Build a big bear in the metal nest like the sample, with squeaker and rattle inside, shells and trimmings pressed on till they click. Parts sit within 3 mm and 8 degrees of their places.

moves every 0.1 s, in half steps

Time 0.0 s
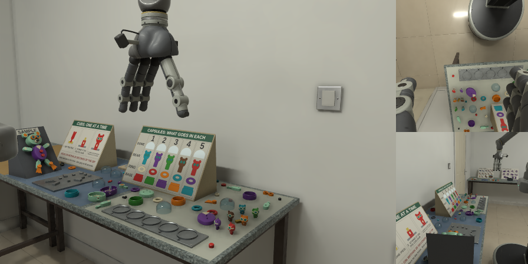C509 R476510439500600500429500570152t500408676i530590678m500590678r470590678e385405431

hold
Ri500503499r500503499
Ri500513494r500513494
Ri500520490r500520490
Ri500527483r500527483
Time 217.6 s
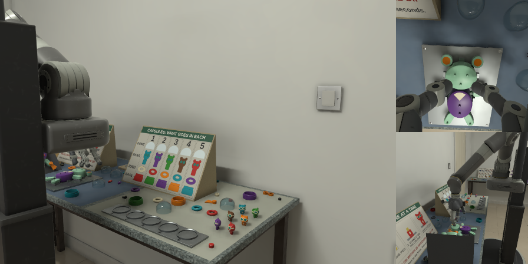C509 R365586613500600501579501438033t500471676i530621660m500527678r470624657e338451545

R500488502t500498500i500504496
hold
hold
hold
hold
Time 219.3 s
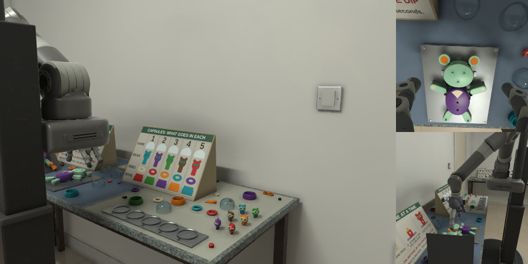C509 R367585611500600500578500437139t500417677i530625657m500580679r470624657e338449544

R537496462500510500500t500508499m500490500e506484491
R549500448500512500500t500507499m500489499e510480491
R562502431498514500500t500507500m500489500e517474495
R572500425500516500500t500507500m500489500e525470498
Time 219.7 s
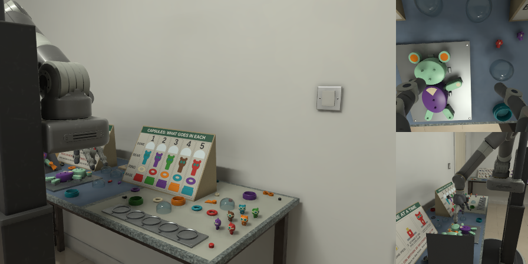C509 R379585598500600500571500429118t500425676i530625657m500567678r470624657e341444543

R573502425500518500500t500507500m500488500
R573502427498518500500t500508500m500489500
R575502429498518500500t500508500m500488500
R584504445498520498500t500509500m500488499
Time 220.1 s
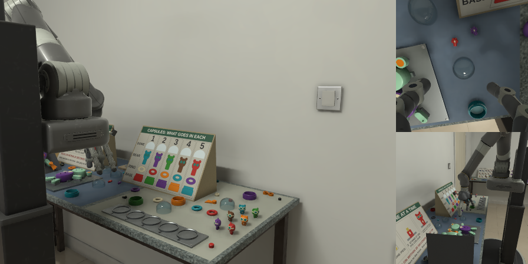C509 R393585584499600500562501421098t500433676i530625657m500554678r470624657e349437545

R595504465498520498500t500509500m500488494
R601504481500520500500t500509500m500488488
R604502487500520500500t500510500m500488484e554514552
R604502483498518500500t500510499m500489488
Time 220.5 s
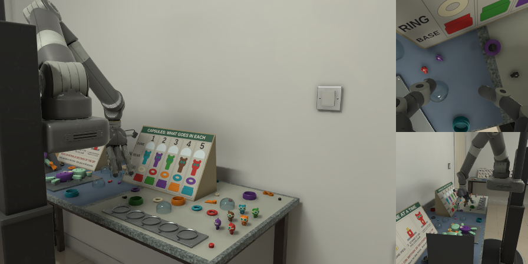C509 R418586578500600500547500412067t500444676i530625657m500535664r470624657e361438555

R599502476498516500500t500509498m500490494
R600502472500514498500t500511491m500490498
R599502466500514498500t500512487m500494500
R594502457500514498500t500512484m500495500
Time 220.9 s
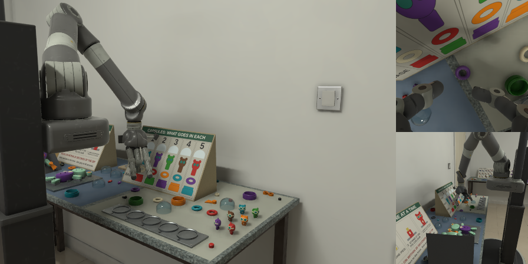C509 R441587571500600500537500407042t500459666i530625657m500525660r470624657e377440565

R591502453500512500500t500511489m500496500
R588500446500510500500t500508495e575512525
R585500439500512498500t500507499
R580502434498512498500t500506500
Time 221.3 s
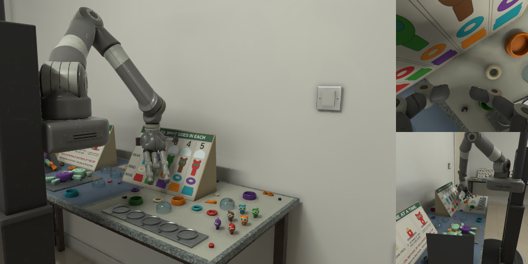C509 R460587559500600500528500404028t500470658i530625657m500522660r470624657e395442570

R575502429498510500500t500506500
R571500427500510500500t500503500i500499501m500497499r500500501
R566500422500512500500t500506498i500495504m500491496r500497503
R561502415500512500500t500501500i500500499m500498500r500500501
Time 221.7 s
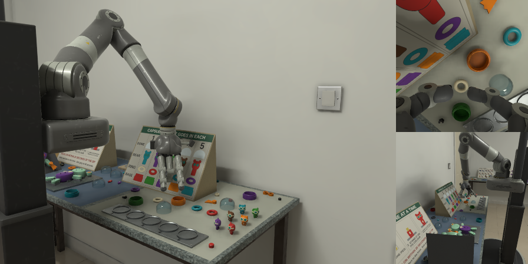C509 R476587542499600500520500402018t500475657i530622659m500516658r470623658e415444571

R555502412500510498500t500505499i500497503m500495498r500496503e581514491
R550500409498512498500t500501501i500503497m500505502r500501499e577514487
R542500406498512500500r500503498e581510479
R537502403500512500500r500505496e582510473
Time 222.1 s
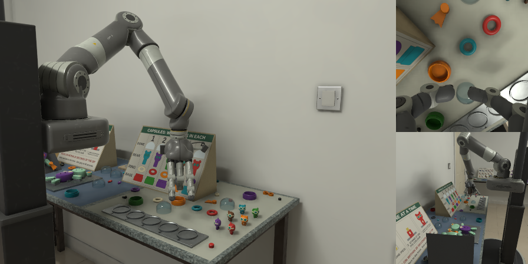C509 R486588521500600500511500401020t500477658i530620661m500520659r470623659e434446567

R531502402500514500500i500503497r500503497
R523500400498514500500i500503497
R517502397498516500500i500503497
R511502396500518500500m500501500
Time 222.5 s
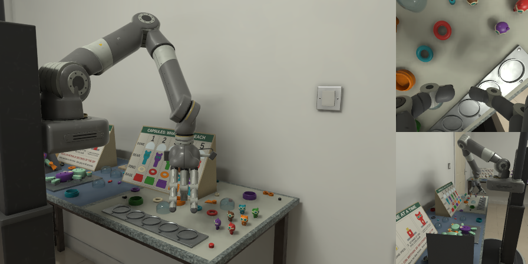C509 R491588498500600500499500400021t500477658i530618663m500521660r470624657e452449559

R507502396500518500500i500503497
R509502398498520500500i500503497
R521504402498522500500i500503497
R540504409498522500500i500505496
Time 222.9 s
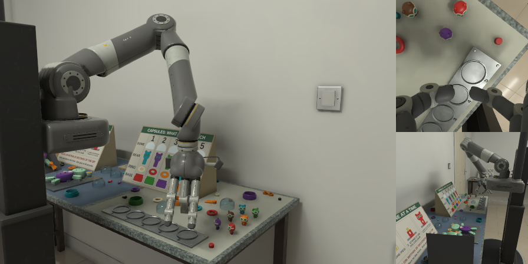C509 R495589476500600500484500401022t500476658i530616665m500522660r470624657e469452546

R557502416498518500500e559536451
R563502427500516500500i500506495e552538456
R557504441500514498500i500505496
R542506454498510498500i500504496
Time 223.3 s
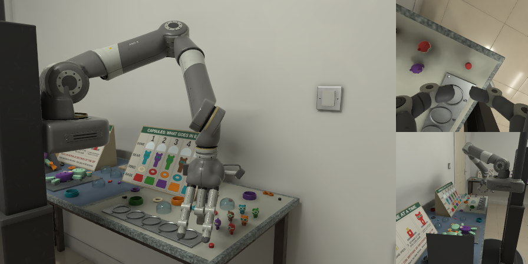C509 R508590460500600501472500404022t500476658i530622659m500522660r470624657e481460535

R530510469498508500500
R519512483
R507512493
R500508498
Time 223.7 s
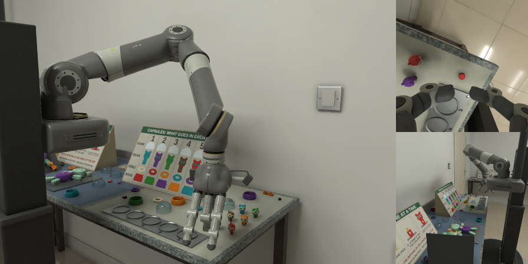C509 R511592457499600500470500405022t500476658i530624657m500522660r470624657e484464531

hold
hold
R500516500
R498530500
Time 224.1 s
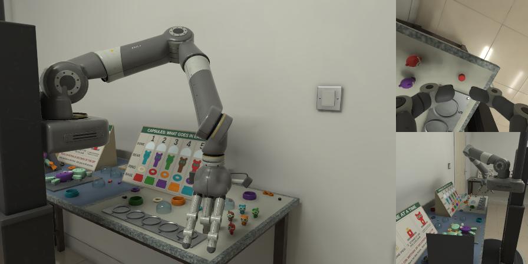C509 R511595457500600500470500405022t500476658i530625657m500522660r470624657e485465531

R498540500
R498542500500500498500
R498536500
R498528500
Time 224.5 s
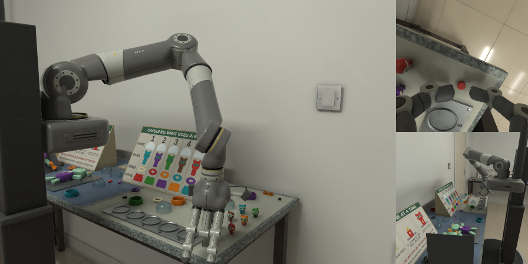C509 R511603457500600500470500405022t500476658i530625657m500522660r470624657e488471530

R500518500
R500510500
R500504500
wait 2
Rt500505500m500495500
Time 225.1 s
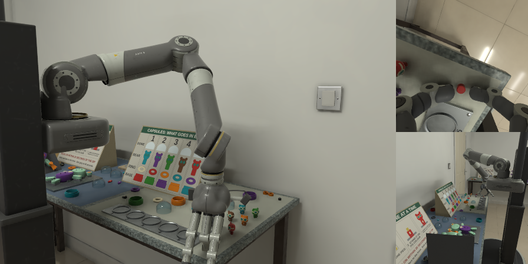C509 R511605457500600500470500405022t500476658i530625657m500522660r470624657e489473529

hold
Rm500495500
Rt500504500m500495500
Rm500495500
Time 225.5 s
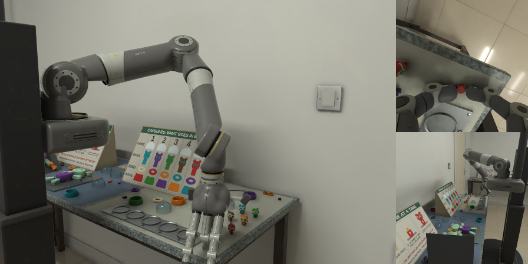C509 R511605457500600500470500405011t500481658i530625657m500516660r470624657e489473529

Rt500503500m500495500
Rt500504500m500495500
Rt500500499i500499501m500499499
Ri500496504m500498498r500496503
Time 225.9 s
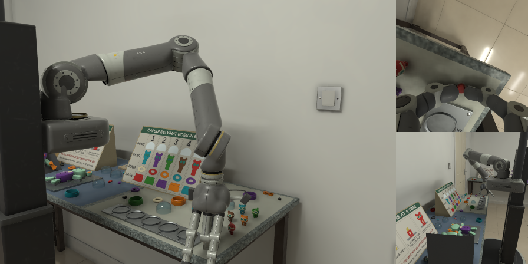C509 R511605457501600500470500405007t500483659i530624657m500513661r470624657e489473529

R500500500i500494505r500494505
R500496500t500502499i500494505m500497499r500494505
R500492500i500497502m500498500r500495504
R500488500i500497502
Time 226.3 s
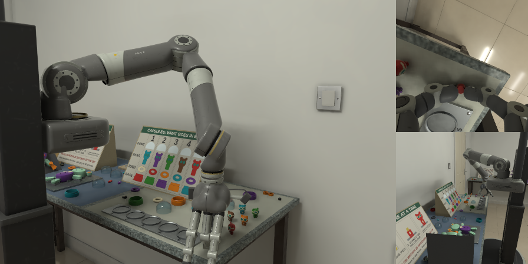C509 R511604457500600500470500405007t500482658i530618662m500513660r470618662e488472529

R500482500
R500478500
R500476500
R500478500
